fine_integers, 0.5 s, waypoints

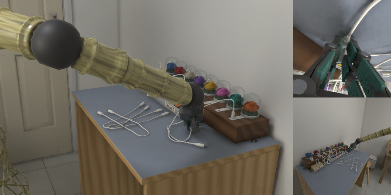R 908 -278 36, 29 64 -71, -91 42 0, 11. Base. Camera 460 -1414 591, 22 91 -35, 97 -23 1
90777,-27804,3583,-13063,20482,5418,1075,0,0,0

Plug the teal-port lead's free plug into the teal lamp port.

91931,-27594,9341,-18662,19967,4836,0,-2,0,-2
